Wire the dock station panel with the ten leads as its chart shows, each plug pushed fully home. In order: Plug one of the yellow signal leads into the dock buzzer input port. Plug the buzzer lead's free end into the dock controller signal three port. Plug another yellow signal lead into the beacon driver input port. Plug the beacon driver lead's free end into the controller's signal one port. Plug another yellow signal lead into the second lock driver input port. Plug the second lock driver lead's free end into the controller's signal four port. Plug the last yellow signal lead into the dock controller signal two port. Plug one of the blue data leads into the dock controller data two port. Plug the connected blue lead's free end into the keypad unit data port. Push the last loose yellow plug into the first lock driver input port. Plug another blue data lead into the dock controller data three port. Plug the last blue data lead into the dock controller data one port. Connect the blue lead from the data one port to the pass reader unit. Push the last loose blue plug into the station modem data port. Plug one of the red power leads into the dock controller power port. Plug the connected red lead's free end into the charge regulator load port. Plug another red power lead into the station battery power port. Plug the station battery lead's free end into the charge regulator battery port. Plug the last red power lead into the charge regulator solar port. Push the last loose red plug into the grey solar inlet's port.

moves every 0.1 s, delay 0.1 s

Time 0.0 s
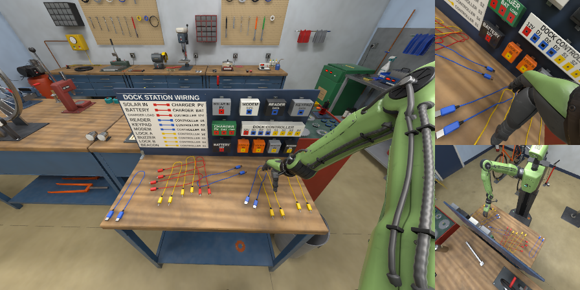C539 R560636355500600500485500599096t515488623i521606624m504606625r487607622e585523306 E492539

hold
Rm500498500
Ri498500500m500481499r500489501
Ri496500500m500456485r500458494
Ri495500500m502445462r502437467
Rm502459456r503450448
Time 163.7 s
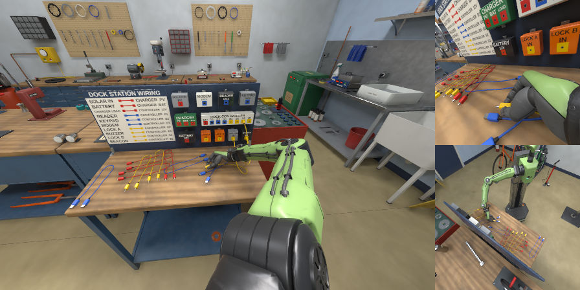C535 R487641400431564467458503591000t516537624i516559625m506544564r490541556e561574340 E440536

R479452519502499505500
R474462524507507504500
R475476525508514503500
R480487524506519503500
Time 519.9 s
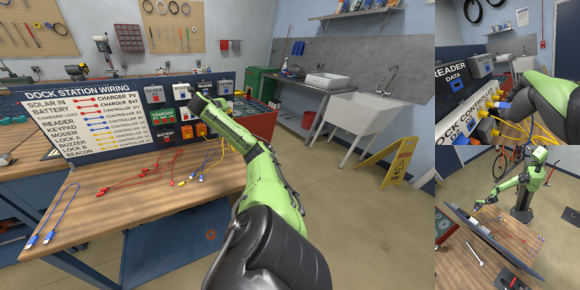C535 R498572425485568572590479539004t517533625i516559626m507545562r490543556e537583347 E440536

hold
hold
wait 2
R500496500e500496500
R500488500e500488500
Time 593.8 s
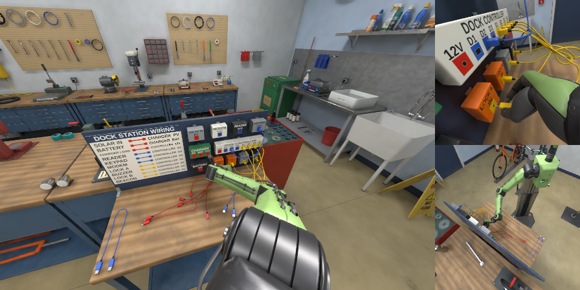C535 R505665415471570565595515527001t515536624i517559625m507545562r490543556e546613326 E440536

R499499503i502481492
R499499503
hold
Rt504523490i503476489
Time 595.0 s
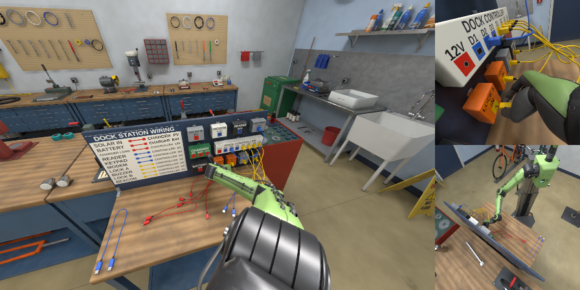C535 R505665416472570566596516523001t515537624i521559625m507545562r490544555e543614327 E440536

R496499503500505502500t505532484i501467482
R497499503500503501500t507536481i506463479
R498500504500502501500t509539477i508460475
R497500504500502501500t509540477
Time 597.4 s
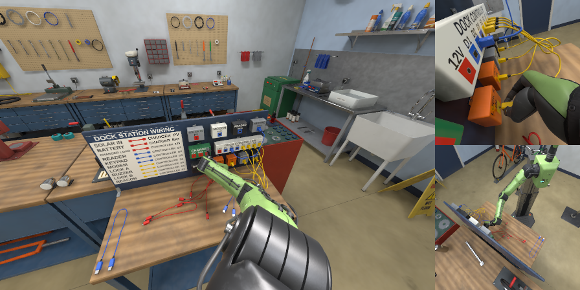C535 R503664418484571568597525496000t510540622i516561625m507545563r490543556e531616330 E440536

R496500505500501501500
R496500506500501501500
R496501507500500501500
R496501507500500501500
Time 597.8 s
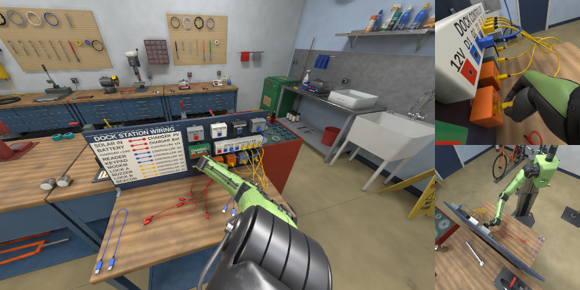C535 R503664419485571568596526493000t509541622i516561626m507545563r490543556e529615331 E440536

R496501507
R496501508500499501500
R496501508
hold
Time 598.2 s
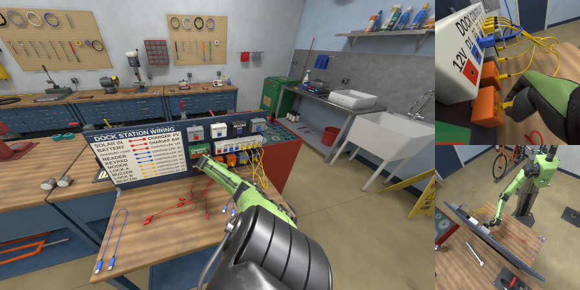C535 R502664420485572568596527493000t508541622i516561626m507545563r490543556e528615332 E440536

hold
R498501504502495499500t512530485i507462480
R499501501503491498500t509522490i505471487
R499502501502493498500t502508497i501489497
Rt499500500i500501500
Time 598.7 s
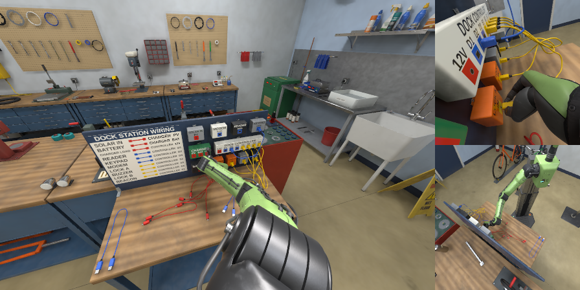C535 R503664419483571568597525499000t508541622i516561626m507545563r490543556e531615330 E440536

Rt499499500i500502500
Rt499498500i500503500
R499501501t500496499i500503499
Rt503489501i500505499m500498503r500498505
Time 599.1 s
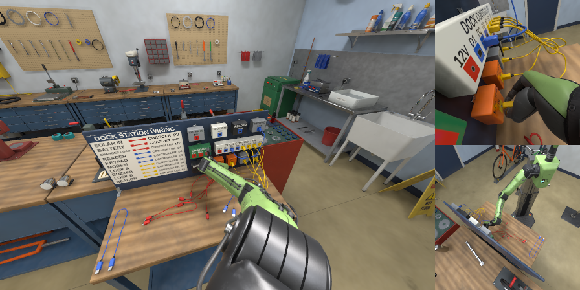C535 R503664419481571568597525501002t507539622i515565626m507545563r490543556e533615330 E440536

Rt506489502i500505499m500498507r500497508
Ri500501500m499499509r500497510
Rt504496501i500498500r500500510
Rt504497501m499500504r500501508
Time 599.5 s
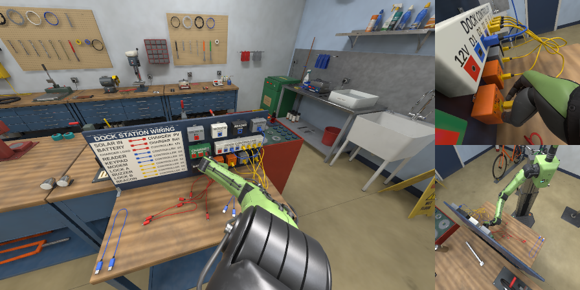C535 R502664419481571568597525502013t511529623i515570625m507543569r490540563e532615330 E440536

Rt504496501m500500502
Rt505496501m500500502
Rt505496501r500500499
Rt506496501
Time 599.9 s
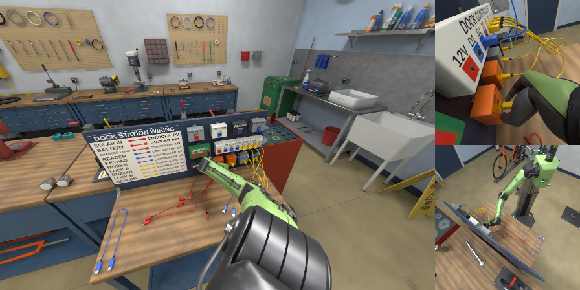C535 R502664419481571568597524502013t512528624i516568625m506543573r490540571e532615330 E440536

Rt506496501r499500497
Rt507496501
Rr500500497
Rt507496501
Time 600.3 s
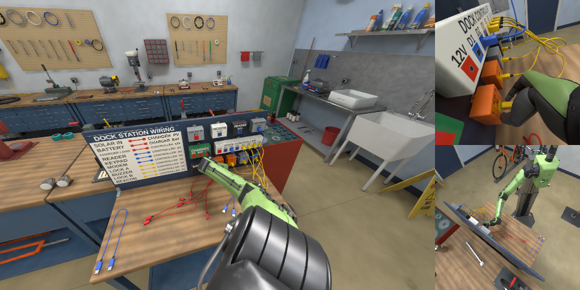C535 R503664419481571568597524502014t513527624i516568625m506543574r489540568e532615330 E440536

Rt507496501
Rr500500499
Rt507496501
Rt508495501
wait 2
Rt508495501
hold
Rt509495501
R501500501502498500500
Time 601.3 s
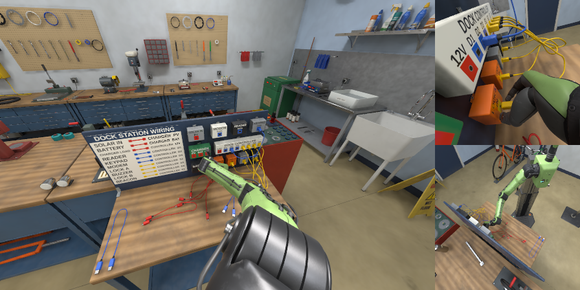C535 R503665418481571568597524502014t514527624i516568625m506543574r490540566e533616330 E440536

R502500499503495500500
R504500498504494500500t508495501
R504500498504494500500t502500501i499498500
R504501498504494500500t497506499i500496499
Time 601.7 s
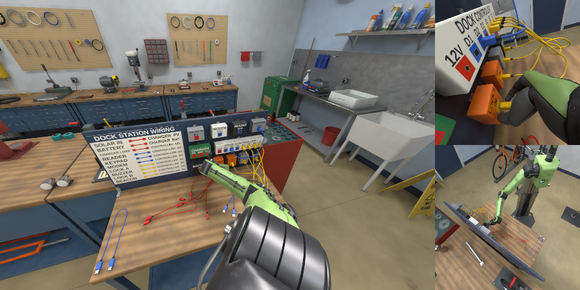C535 R504665417477568569597524509017t519524625i516568625m506543574r490540566e538615328 E440536

R503501497503494500500t496518495i502486496m500500498r500500498
R502500497502496500500t499527491i504477492m500500497r500500497
Rt498498501i499503502m500500501r500500501
Rt499502500i499501501m500500501r500500501
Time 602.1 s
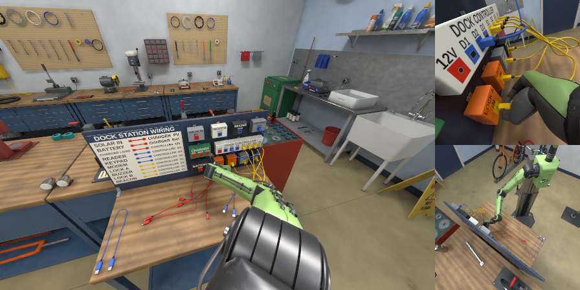C535 R505665416472565570596523517002t517534623i517559623m506543572r490540564e543614327 E440536

Rt500514496i501489497m500501499r500500499
Rt502526490i504476490m500500497r500500497
R500501500t502525490m500500497r500500497
Rt502525490i504478490m500500497r500500497
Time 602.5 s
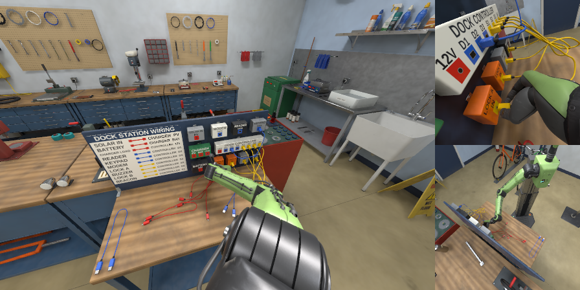C535 R505665416471565570596523518001t516535623i516558624m506544571r490540563e544614327 E440536

Rm500500497r500500497
Rt502525489i504478490m500500497
Rt502526489m500500497r500501497
hold
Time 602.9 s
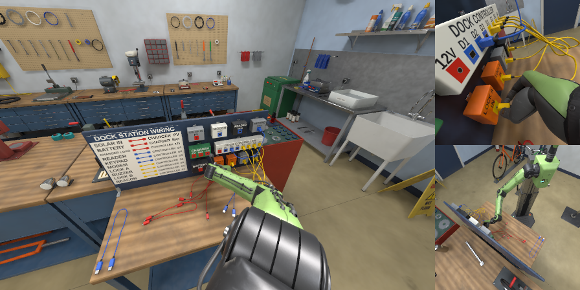C535 R505665416471565570596523518001t516535623i517558624m506544568r490540560e544614327 E440536

Ri504477490m500500497r500501498
hold
Rm500501498r500501498
Rt503530486i504472486
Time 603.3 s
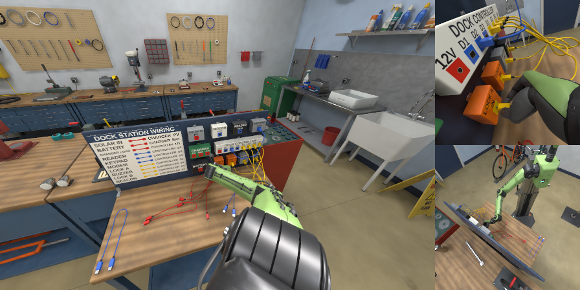C535 R505665416471565570596523518001t516535623i517558624m506544564r490542557e544614327 E440536

R501500500501497500500t504535483i505469483m500501499r500501499
R501500500501495499500t504536482i505468482
R500500501
R499500503500500500500
